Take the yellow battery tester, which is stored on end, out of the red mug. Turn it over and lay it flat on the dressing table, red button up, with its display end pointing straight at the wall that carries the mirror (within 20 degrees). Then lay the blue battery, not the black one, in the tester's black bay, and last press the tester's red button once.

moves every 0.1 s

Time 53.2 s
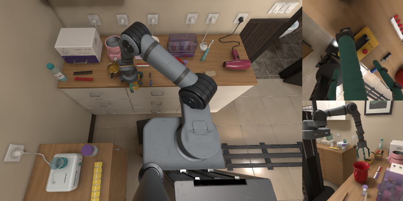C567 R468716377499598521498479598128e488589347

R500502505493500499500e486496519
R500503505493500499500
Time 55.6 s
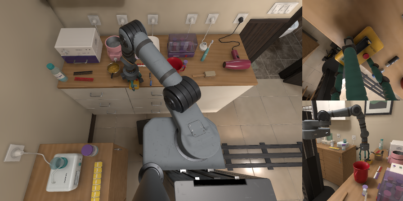C567 R469722379500600505501495600087e484594357

R500480502500508501500
R500483505499521501500
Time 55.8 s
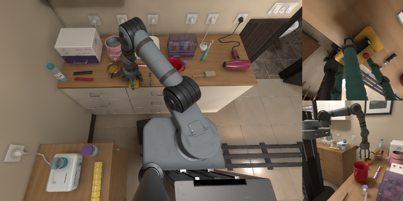C567 R469718379499600506506494600087e485590356

R500492508498535501500
R498498512498544502500
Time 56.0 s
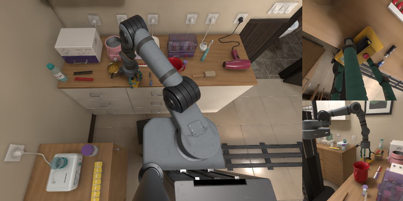C567 R469716381500600504532496595087e485590357

R498500513499547502500
R500500513500548502500
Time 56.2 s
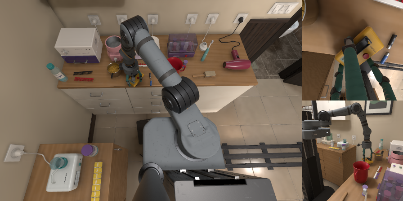C567 R469716383500600503564498577087e486591357

R500500512500549502500
R500500512499549502500
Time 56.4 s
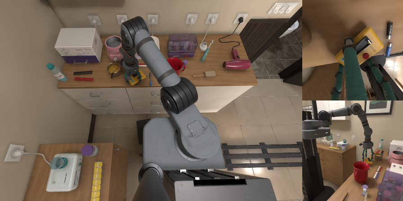C567 R469716386500600503587498549087e486592359

R499499512499549502500
R499499513499549501500
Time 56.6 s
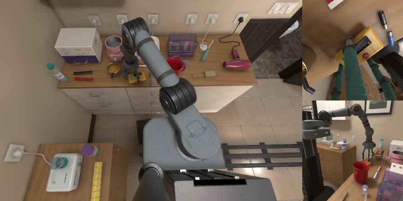C567 R469716389500600502599500513087e487593359

R499500512499549501500
R499500512500550501500
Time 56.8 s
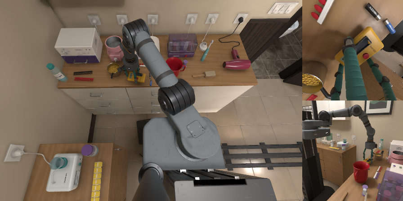C567 R469716392500600500597500476087e487596360

R499500512500550501500
R499499513499550501500
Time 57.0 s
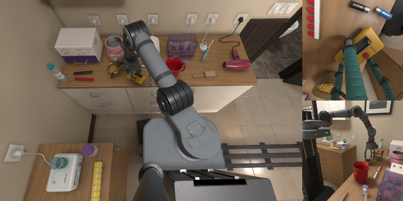C567 R469716393500600501586500449087e487597360

R499499513499549501500
R499500512500546500500
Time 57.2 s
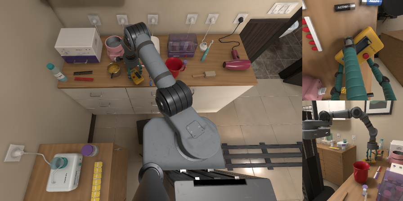C567 R468716397499600500553500415087e488600361

R500501511500542500500
R500504508500533500500
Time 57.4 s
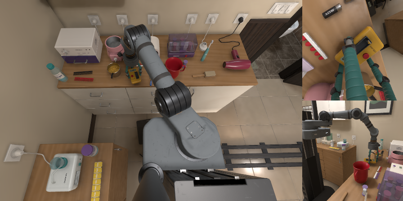C567 R469717399500600500523500403087e488602361

R500507505500522500500
R500511503501511500500
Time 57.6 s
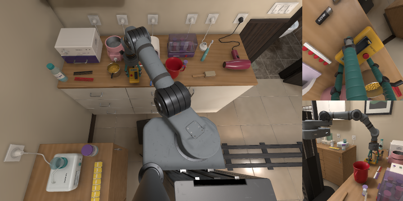C567 R469718401500600500505500400087e488605361

R499513501500504500518
R499508500
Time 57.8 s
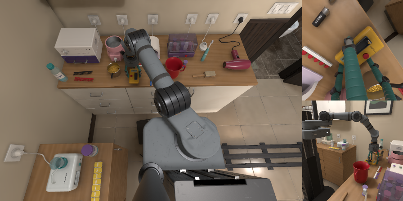C567 R468721401500600500501500400087e488608361

hold
hold
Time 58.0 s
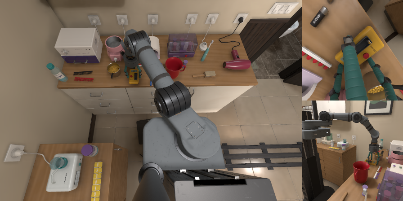C567 R468722401500600500501500400098e488608361

hold
hold
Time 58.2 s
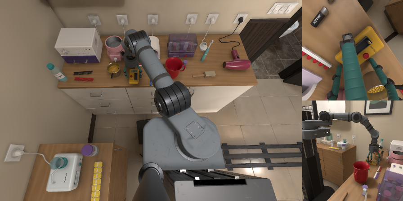C567 R468721401500600500502500400105e488608362

hold
hold
R500487500
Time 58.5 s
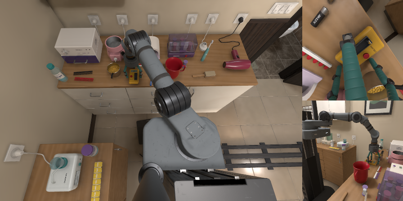C567 R468722401500600500502500400105e488608361

R501474499500499500460
R505466497501494500460
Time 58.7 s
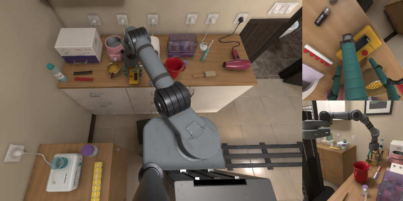C567 R469716401500600500502500400104e488603361

R512466493501486499460
R524478486501472498460
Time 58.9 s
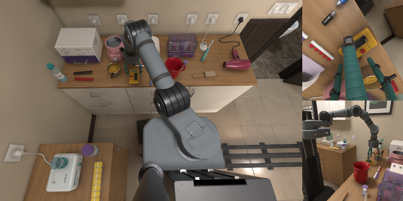C567 R470710400499600501508501400093e489594360

R535494480501458497460
R541502477502452496464
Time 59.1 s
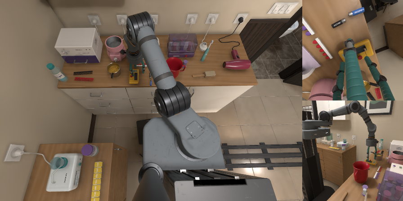C567 R478707396501600503542502409071e492587360

R542503477502451496500
R541503476502451496500
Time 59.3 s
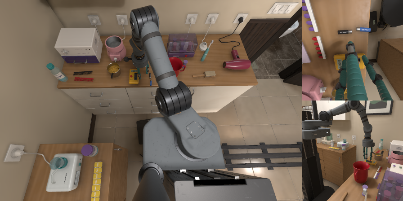C567 R487707390501600506572503431053e496582360

R540504477502453496500
R533507481501460497500
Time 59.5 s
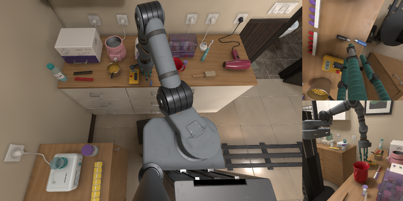C567 R496708385501600508592502462044e501579360

R525510485500470498500
R514515490500483498500
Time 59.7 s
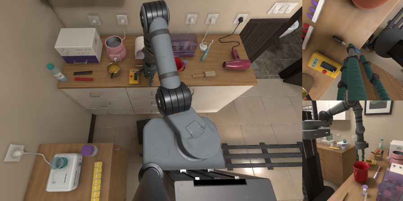C567 R501710382500600509599502485044e504579361

R505517495500494499500
R500511499500499499500
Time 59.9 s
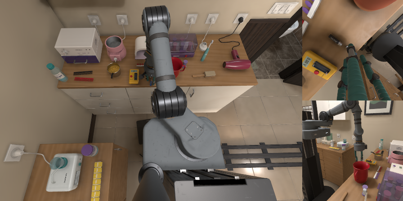C567 R502713381500600509600501491044e505583360

R501504502
hold
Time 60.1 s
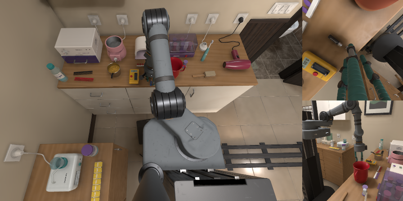C567 R502715381500600509600501491044e505584360

R500500500
hold
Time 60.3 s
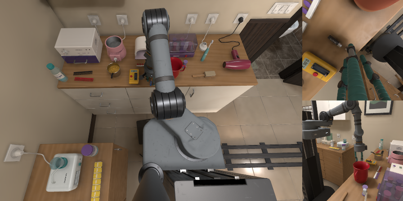C567 R502715381500600509600501491044e505584360

R500505501
R502510501500499500500
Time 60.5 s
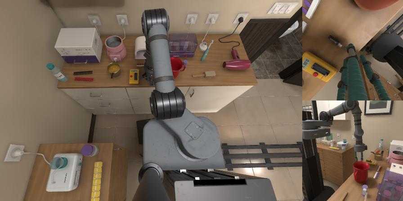C567 R503716381500600509600501491044e505585360

R502512501
R500511501
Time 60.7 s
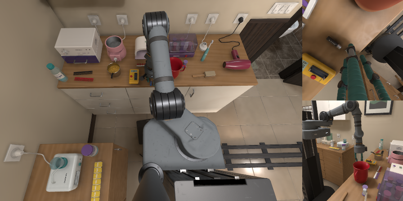C567 R503718381500600509600501492044e505587360

R500511500
R500510501
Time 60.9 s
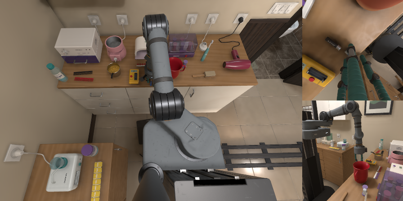C567 R503721381500600509600501492044e505590360

hold
R499501500
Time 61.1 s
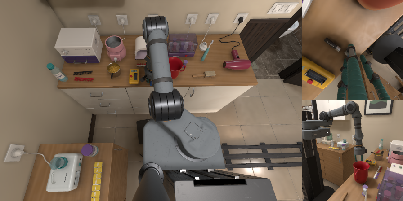C567 R503722382500600509600501492044e505591360

hold
R500500500500500500470
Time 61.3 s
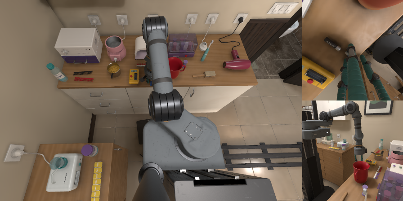C567 R503722382500600509600501492044e505591360

hold
hold
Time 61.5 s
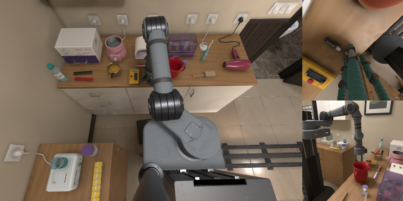C567 R503722382500600509600501492041e505591361

hold
hold
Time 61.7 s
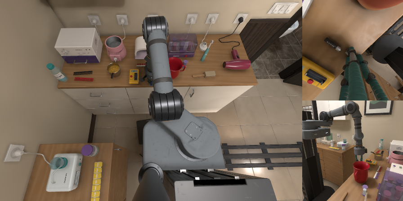C567 R503722382500600509600501492025e505591360

hold
hold
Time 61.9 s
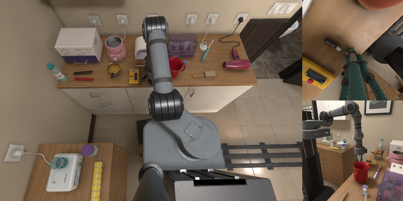C567 R503722382500600509600501492022e505591360

hold
R500488500
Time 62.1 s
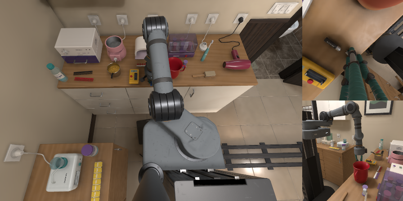C567 R503722381500600509600501492022e505591360

R499476500
R496471501499500500500
